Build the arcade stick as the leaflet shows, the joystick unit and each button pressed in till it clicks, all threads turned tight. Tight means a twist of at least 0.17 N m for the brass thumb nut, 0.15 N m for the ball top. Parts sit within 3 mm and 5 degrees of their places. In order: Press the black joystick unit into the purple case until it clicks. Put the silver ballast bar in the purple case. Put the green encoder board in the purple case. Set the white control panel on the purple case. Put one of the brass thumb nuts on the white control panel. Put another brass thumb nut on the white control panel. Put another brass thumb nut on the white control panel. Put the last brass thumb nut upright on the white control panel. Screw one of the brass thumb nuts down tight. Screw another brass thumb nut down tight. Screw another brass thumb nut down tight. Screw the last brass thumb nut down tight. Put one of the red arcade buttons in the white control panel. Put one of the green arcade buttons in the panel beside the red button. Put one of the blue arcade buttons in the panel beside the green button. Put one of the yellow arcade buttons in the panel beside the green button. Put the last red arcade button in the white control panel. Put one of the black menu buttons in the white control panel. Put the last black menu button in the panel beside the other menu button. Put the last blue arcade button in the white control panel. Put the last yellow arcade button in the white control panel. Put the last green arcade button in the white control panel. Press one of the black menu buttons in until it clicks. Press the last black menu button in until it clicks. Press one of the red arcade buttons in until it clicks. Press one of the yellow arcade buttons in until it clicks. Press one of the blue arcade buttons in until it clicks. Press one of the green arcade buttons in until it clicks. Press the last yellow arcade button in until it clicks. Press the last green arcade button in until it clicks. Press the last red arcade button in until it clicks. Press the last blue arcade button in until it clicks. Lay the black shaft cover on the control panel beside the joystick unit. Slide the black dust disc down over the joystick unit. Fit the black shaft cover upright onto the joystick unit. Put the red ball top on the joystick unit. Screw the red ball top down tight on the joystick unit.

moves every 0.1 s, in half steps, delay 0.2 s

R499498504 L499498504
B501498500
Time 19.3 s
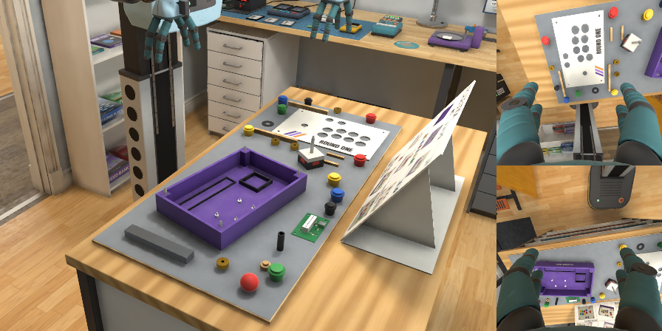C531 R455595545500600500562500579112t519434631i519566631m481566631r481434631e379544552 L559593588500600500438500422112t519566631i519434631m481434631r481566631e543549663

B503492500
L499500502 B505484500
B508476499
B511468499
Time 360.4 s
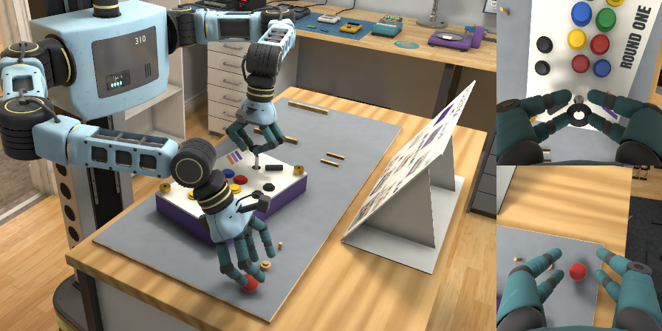C531 R506650417550585483468500405047t518468631i519532631m481532631r481468631e404599445 L505641500493599487414500550017t519517609i519483609m481481610r481519610e520590583

hold
hold
R501526504 L501502504489500506500m500523479r500478479
R502548506 L502508506477500513500r500477479
R502550506 L503512509470500517500
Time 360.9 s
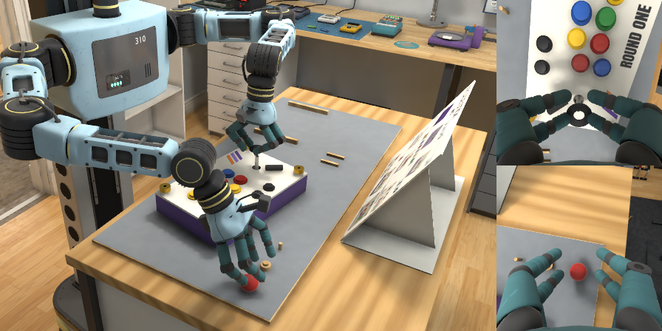C531 R506652417550585483468500405047t518468631i519532631m481532631r481468631e404599445 L505641500492599485414500550017t519517609i519483609m481481610r481519610e521590584

R499534504t500506500i500495500m500494500r500505500 L505512509470500517500
R499516503500500500500t500510500m500490500 L502514506479500512500m500524478
Rt500505500m500495500r500505500 L499516504r500477478
R498502501t500505500i500495500m500495500r500505500 L497510499r500476478
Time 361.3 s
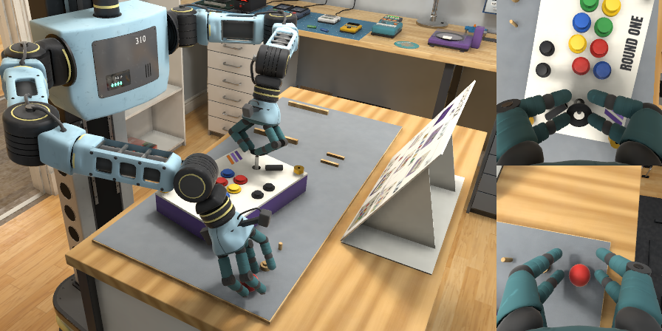C531 R507659417550585483468500405040t518472631i519529631m481528631r481471631e405602446 L506644501483593469413500550017t519517609i519483609m481481610r481519610e523595594

Rt500503500i500495500m500497500r500505500 L497504497e499496496
Rt500503500i500495500r500505500 L496500495
Rt500508498i500488497m500488497r500512497 L495500498502500499500m500525477
Rt500516494i500476491m500475490r500525490 L495504498511500494500
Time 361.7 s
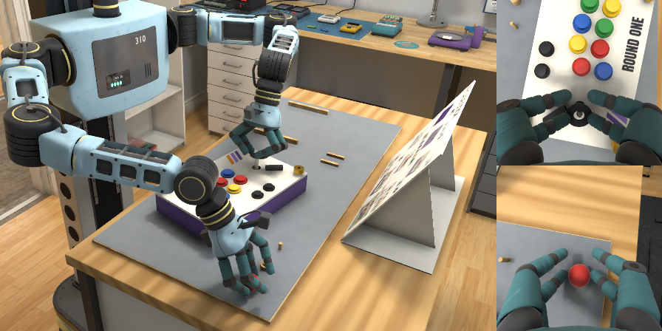C531 R507659417549585484468500405030t518478631i519524631m481524631r481476631e406602446 L506645500482593468413500550017t519517609i519483609m481481610r481519610e523595595

Rt500499500i500500501m500499500r500502500 L496508499521500488500r500475477
Rt500494502i500506502 L497510499528500484500
L498512501528500484500
L498508501519500487500
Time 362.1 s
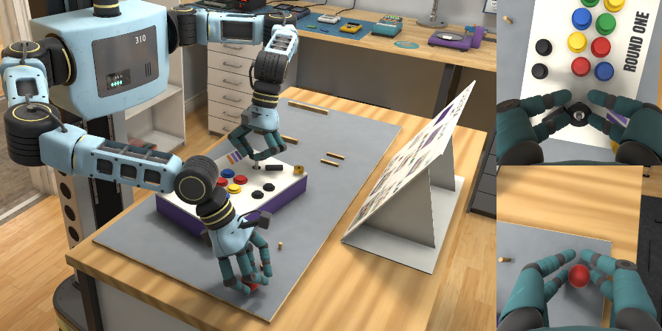C531 R507659417549585483468500405017t518482630i519515629m481523631r481477631e406602446 L505647500487597478414500550017t519517609i519483609m481481610r481519610e522593588

Rm500498500
Rr500503499
Rm500497500
Rr500504499
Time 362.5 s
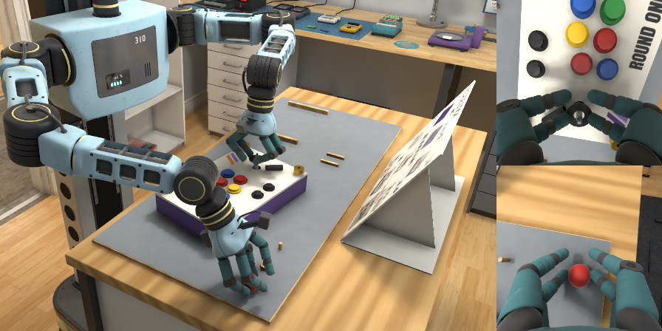C531 R507659417549585484468500405027t518478631i519521631m481524631r481476632e406602446 L505648500493599486414501550017t519517609i519483609m481481610r481519610e521592584

Rm500496499
L499504503
Rm500496499 L499514503
Rm500496499r500504499 L499522503
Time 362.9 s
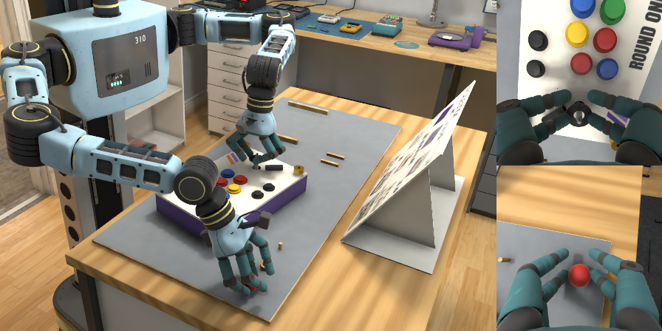C531 R507659417549585484468500405027t518478631i519521631m481523632r481477631e406602446 L505648500493599486414501550017t519517609i519483609m481481610r481519610e521592584

L499522503
Rm500495499 L499520503
Rr500505499 L499514503
L501512502t500510502i500490502m500518483r500481482
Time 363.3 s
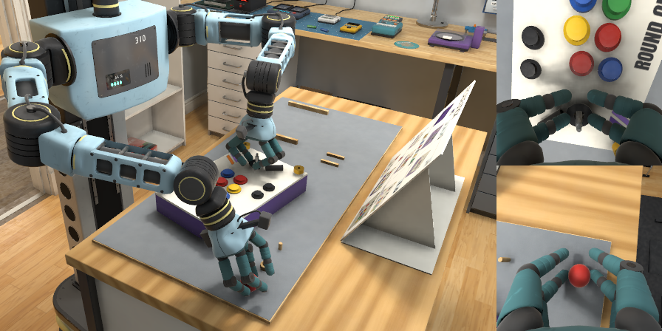C531 R507659417549585484468500405027t518478631i519521631m481523632r481477631e406602446 L505651500493599486414501550017t519517609i519483609m481481610r481520610e521594584

L501510502501500502500t500512504i500488504m500516488r500482486
Rm500494498 Lm500515489r500483486
L499500503m500513491r500484487
R497498503r500506499 Lm500511493r500485488
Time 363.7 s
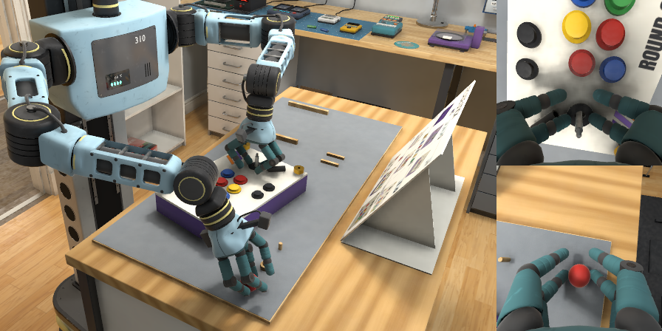C531 R507659417549585484468500405027t518478631i519521631m481523631r481477631e406602446 L505653500492599486414500550037t519527612i519474612m481482609r481521611e521594584

Lm500510494r500487489
Lm500508495r500488490
Lm500508496r500490491
Rr500507498 Lm500506496r500492493
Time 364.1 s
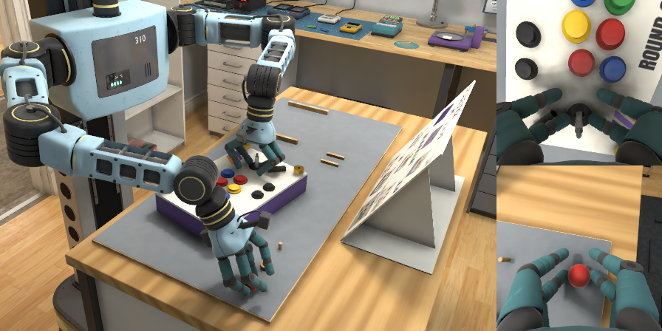C531 R507659417549585483468500405027t518478631i519521631m481523631r481477631e406602446 L505653500492599486414500550041t519528613i519472613m481480609r481519609e521594584

Rm500494499 Lm500506497r500494495
Lm500505497r500496497
Rr500507498 Lm500504498r500498499
Lm500502499r500499501
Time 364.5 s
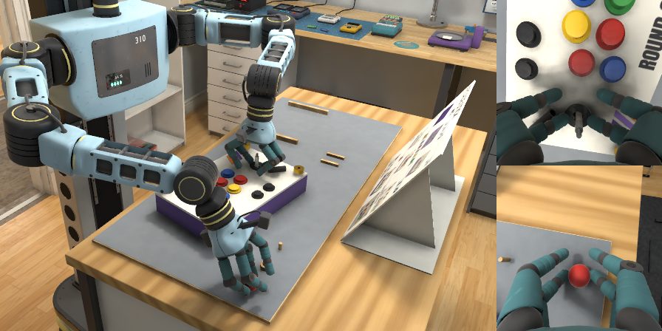C531 R507659417549585484468500405027t518478631i519521631m481523631r481477631e406602446 L505653500492599486414500550041t519528613i519472613m481479610r481518607e521594584

Rm500493498r500507498 Lm500501499r500501502
Lm500499500r500503503
Lm500498501r500505503
Rm500492498 Lm500494502r500507503
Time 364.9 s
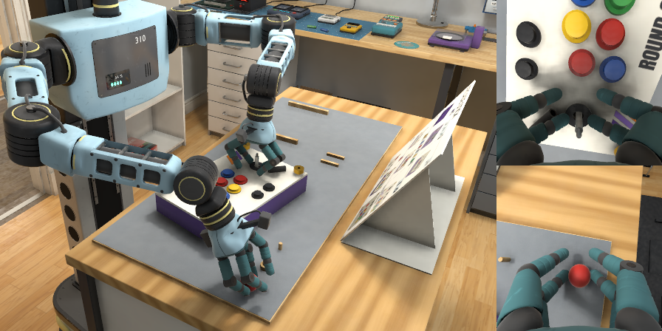C531 R507659417549585484468500405027t518478631i519521631m481523631r481477631e406602446 L505653500492599486414500550041t519528613i519472613m481480610r481519609e521594584

Rr500508498 Lm500493503r500507503
Lm500494502r500506502
hold
Lm500497501r500503501
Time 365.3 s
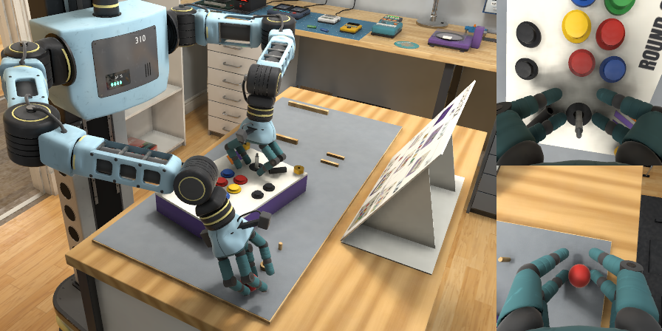C531 R507659417549585484468500405027t518478631i519521631m481523631r481477631e406602446 L505653500492599486414500550041t519528613i519472613m481474612r481526612e521594584

Lm500497501
Rm500491498 Lr500502501
Lr500502501
hold
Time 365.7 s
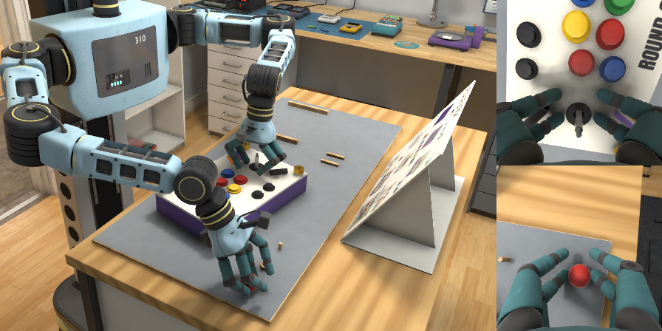C531 R507659417549585484468500405027t518478631i519521631m481523631r481477631e406602446 L505653500492599486414500550041t519528613i519472613m481472612r481528612e521594584

Lm500498501r500502501
L498496501
Rr500509498 L498484501
Rm500491497 L498464501
L499440503m500500499r500500499
L499436503
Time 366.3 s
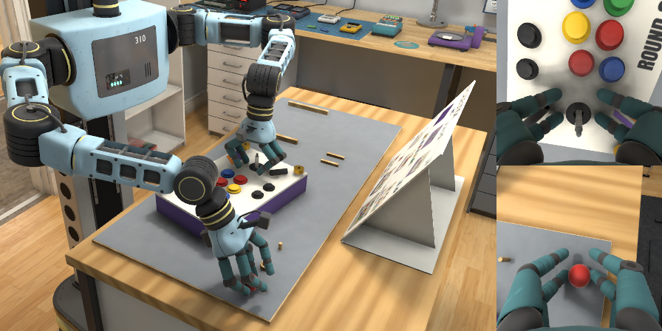C531 R507659417549585484468500405027t518478631i519521631m481523631r481477631e406602446 L505652500492599486414500550041t519528613i519472613m481471613r481529613e521593584

Rm500491497 L499456503
hold
hold
Rm500491498
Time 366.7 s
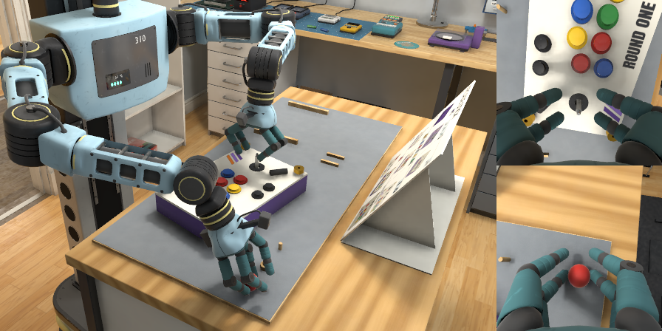C531 R507659417549585484468500405027t518478631i519521631m481522631r481477631e406602446 L505642500492599486414500550041t519528613i519472613m481472612r481528612e521590584

Rr500510497
Lt500501502i500499502m500498502r500502502
Rm500490498 Lt500509510i500491510m500491510r500509510
Lt500522517i500478517m500477518r500523518
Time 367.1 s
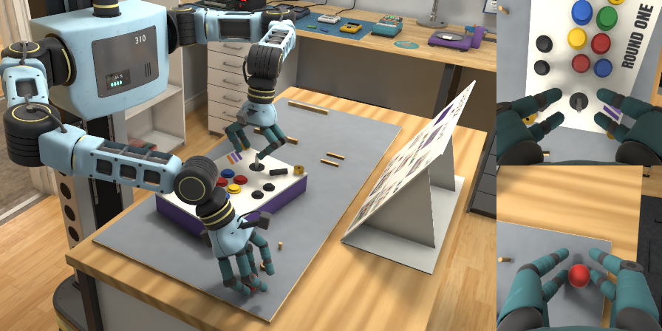C531 R507659417549585484468500405027t518478631i519521631m481523631r481477631e406602446 L505642500492599486414500550041t519529613i519471613m481472612r481528612e521590584

Lt500530516i500470517m500470517r500530517
Rr500510497 Lt500528509i500474511m500474511r500526511
Li500482504m500482504r500518504
Lt500508500i500489500m500489500r500511500
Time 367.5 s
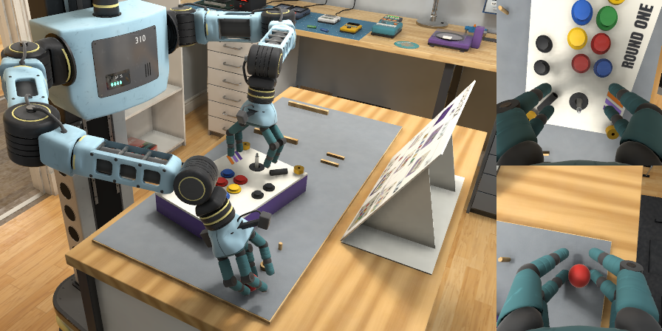C531 R507659417549585484468500405027t518478631i519521631m481523631r481477631e406602446 L505642500492599486414500550097t519558631i519445631m481445631r481555631e521590584

Rr500511497
hold
Rm500489497 L499488503m500499500r500501500
L499470503
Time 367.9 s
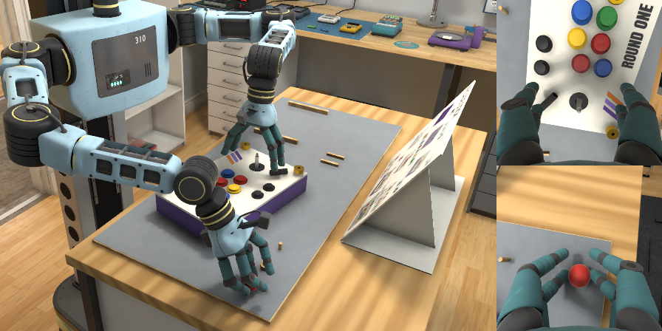C531 R507659417549585484468500405027t518478631i519521631m481523631r481478631e406602446 L505642500492599486414500550112t519566631i519434631m481434631r481566631e521590584

L501454502502494499500
L504452501503482501500
L508462499504472501500
L510478498505462502500
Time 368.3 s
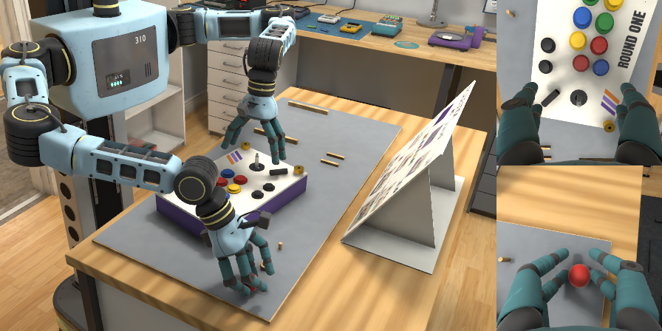C531 R507659417549585484468500405027t518478631i519521631m481523631r481478631e406602446 L506636500493599487411500547112t519566631i519434631m481434631r481566631e520587584

Rm500489496 L512488498504458501500
L513496500504456501500
L511500500506454500500t500489500i500511500m500511500r500489500e495488491
L511500500507454502500t500488500i500512500m500512500r500488500
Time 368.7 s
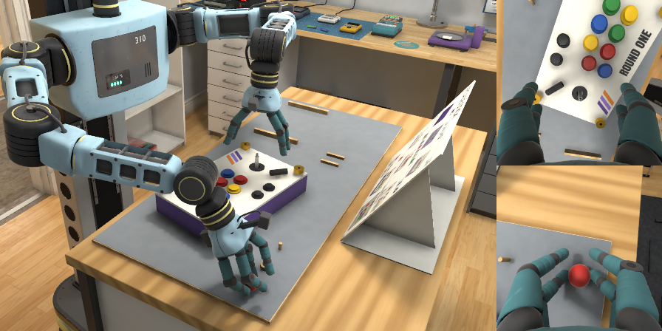C531 R507659417549585484468500405027t518478631i519521631m481522631r481477631e406602446 L508633500495599488403498523112t519566631i519434631m481434631r481566631e520585582

Rm500489497 L510500498504454501500t500489500i500512500m500511500r500489500
Rr500512497 L508500499504454501500t500489499i500511499m500510499r500490499
L509502501504454501500t500489500i500511500m500511500r500489500
L509502501504456501500t500489500i500511500m500511500r500489500
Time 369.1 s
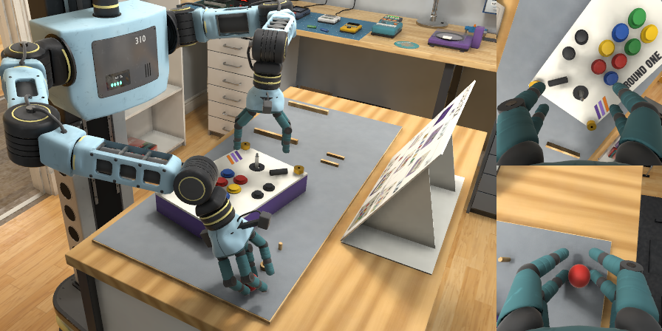C531 R507659417549585484468500405027t518478631i519521631m481522631r481477631e405602446 L510633499497600491400497494090t519553631i519447631m481446631r481554631e519584581

L509502501504456499500t500488500i500512500m500512500r500488500
L508502499504456499500t500488500i500512500m500511500r500489500
Rm500488497 L508502499502454499500t500488500i500511500m500511500r500489500
L507502502502454499500t500488500i500512500m500512500r500488500
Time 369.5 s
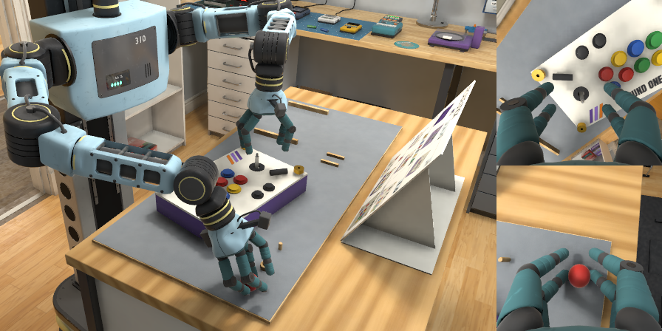C531 R507659417549585484468500405027t518478631i519521631m481522631r481478631e405602446 L512634499499600493406497466062t519538631i519460631m481459631r481541631e518583580

L507502502502454499500t500488500i500512500m500512500r500488500
L509502501503454497500t500493500i500512500m500512500r500488500
L508502499503456497500t500495500i500505500m500507500r500493500
L508502499501456497500t500497500i500506500m500506500r500494500
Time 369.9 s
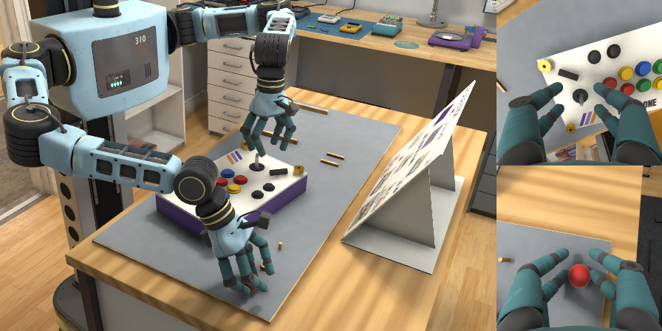C531 R507659417549585484468500405027t518478631i519521631m481522631r481478631e405602446 L514634499502600495420498440036t519525631i519473631m481472631r481528632e518582579

L506504500501454497500t500496499i500506499m500505499r500494499
L507504502501454497500t500487496i500520494m500519494r500481494
Rr500513496 L509504501501454497500t500495499i500507498m500507498r500492498
L509504501499456498500t500502501i500498501m500499501r500502501
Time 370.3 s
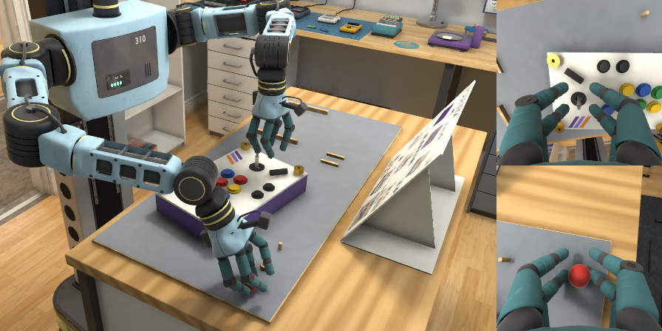C531 R507659417549585484468500405027t518478631i519521631m481522631r481478631e405602446 L515635498505600497440500420022t519519630i519481630m481480630r481519631e517582577

L508504499499456498500
L508504499501454497500i500493502r500507502e493494488
L508504499501454496500e493492488
L509504501501454496500
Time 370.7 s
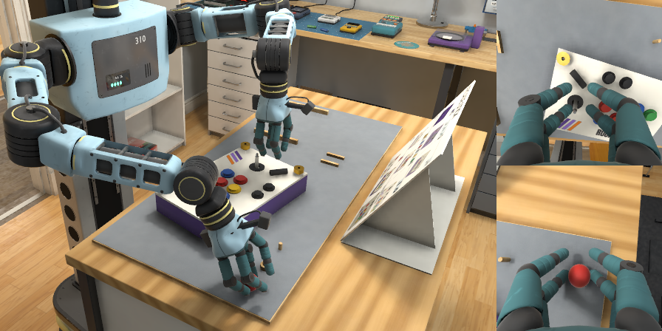C531 R507659417549585484468500405027t518478631i519521631m481522631r481478631e405602446 L517636498506600499465501406024t519520631i519480631m481481631r481520631e517582576

Rm500487497 L509504501499456496500m500499500
L509506501499454496500
L511506500499454496500
Rm500487496 L513508500498454494500
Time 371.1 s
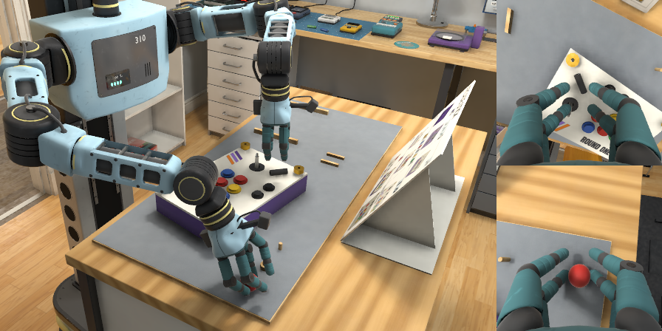C531 R507659417549585484468500405027t518478631i519521631m481522631r481478631e405602446 L519637498509600501493501400026t519521631i519479631m481479631r481521631e516581574

L511510500498460494500
L508510499499466496500
L506508500499476498500
hold
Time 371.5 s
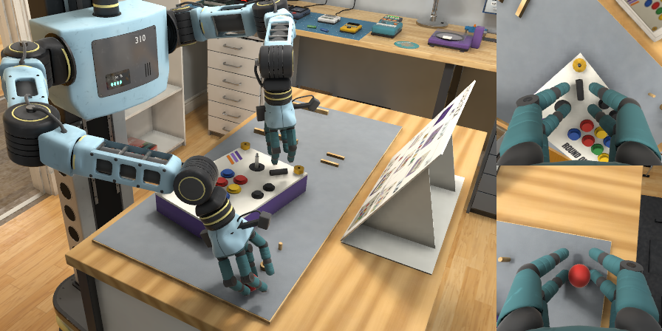C531 R507659417549585484468500405027t518478631i519521631m481522631r481478631e406602446 L521639497511599502519500402026t519521631i519479631m481479631r481521631e515581573

L501502504
hold
hold
Rr500513495
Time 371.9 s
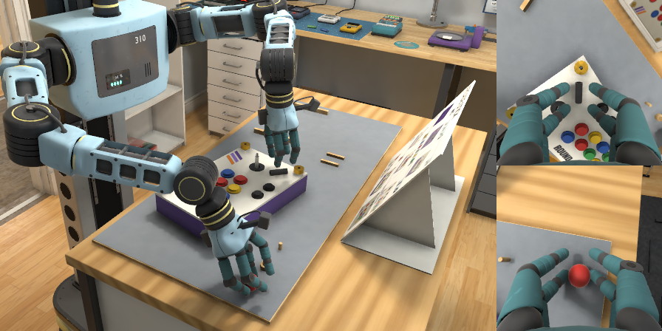C531 R507659417549585484468500405027t518478631i519521631m481522631r481478631e405602446 L522640497511599503525500403026t519521631i519479631m481479631r481521631e515581573

hold
Rm500487495
Rr500514496
hold
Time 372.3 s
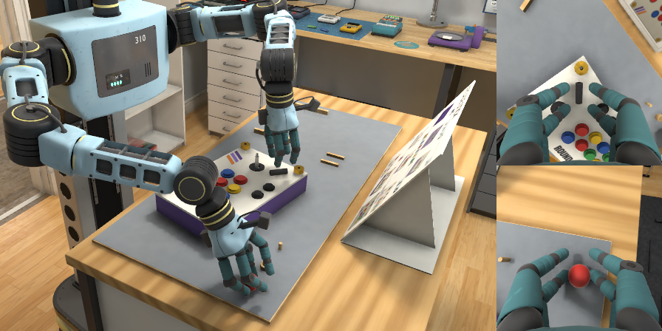C531 R507659417549585484468500405027t518478631i519521631m481522631r481478631e405602446 L522640497511599503525500403026t519521631i519479631m481479631r481521631e515581573

hold
L499524503
Rm500487496 L497546503499502498500
L497548503
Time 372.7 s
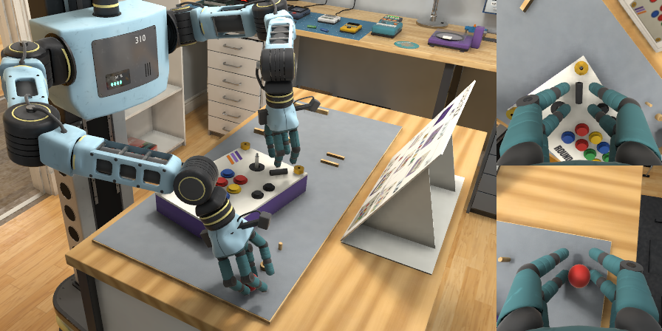C531 R507659417549585484468500405027t518478631i519521631m481522631r481478631e405602446 L522641497511599503525500403026t519521631i519479631m481479631r481521631e515582573

L499534503
L499518503500500500500
L499510503
hold
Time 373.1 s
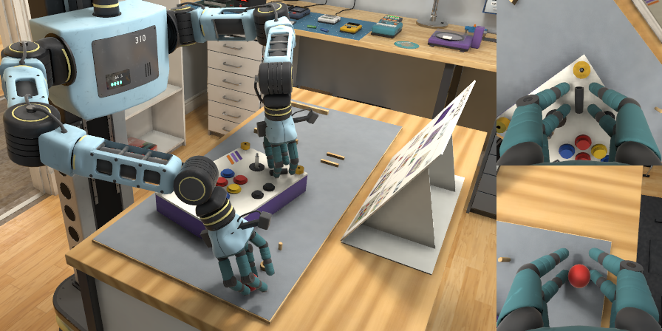C531 R507659417549585484468500405027t518478631i519521631m481522631r481478631e405602446 L522648497512599503524500403026t519521631i519479631m481479631r481521631e516585572

L499502503
Lt500495500i500505500m500505500r500495500
hold
Rr500515496 Lt500495500i500505500m500505500r500495500
Rm500487497 Lt500495500i500505500m500506500r500495500
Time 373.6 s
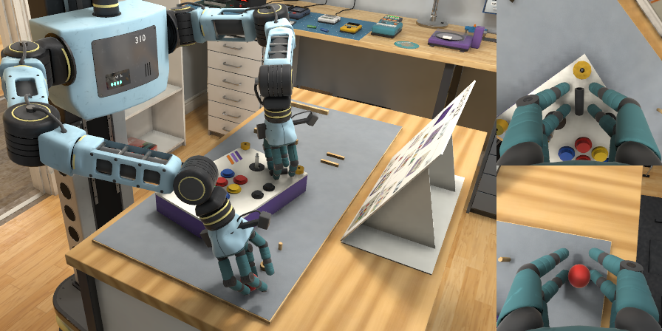C531 R507659417549585484468500405027t518478631i519521631m481522631r481478631e406602446 L522649497512599503524500403022t519519631i519481631m481480631r481519631e516585572

Li500504500m500507499r500496500
Lt500497499i500504499m500507498r500495499
Lt500488495i500518492m500522491r500481492
Rm500486496 Lt500480489i500529483m500531483r500471483
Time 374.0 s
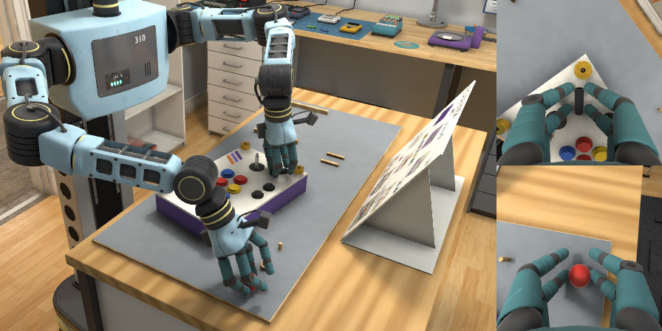C531 R507659417550585483468500405027t518478631i519521631m481523631r481478631e406602446 L522648498512599503524500403011t519513631i519486631m481481632r481514631e516585572

Rr500514496 Lt500483491i500526485r500472484
Rm500485496 L499496503t500494497i500511494m500519491r500481490
L498494501t500498500i500504499m500512495r500488495
L498492501t500502502i500498502m500504499r500495499
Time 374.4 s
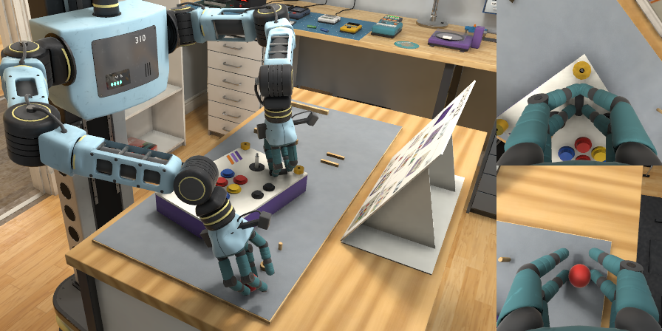C531 R507659417549585484468500405027t518478631i519521631m481523631r481478631e406602446 L522648497512599503524500403000t519505627i519497627m481489629r481510630e516585572

Rr500514496 L498486501t500506503i500492504m500498502r500504502
Rm500485495 L499478503m500497502r500504502
L499474504i500494502m500497502r500505502
L499474504m500499501r500502501
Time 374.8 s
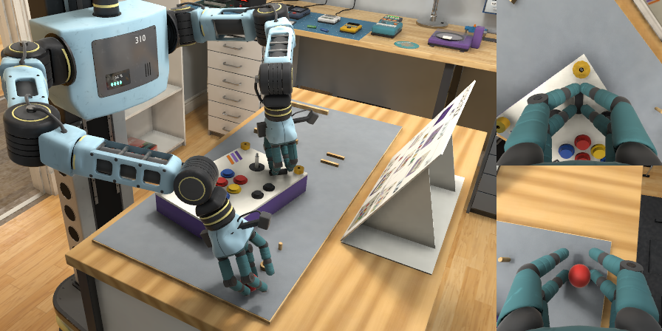C531 R507659417549585484468500405027t518478631i519521631m481522631r481478631e406602446 L522647497512599503524500403001t519510630i519492629m481489630r481510630e516584572

L499476503
L498482501
Rr500514495 L498488501
hold
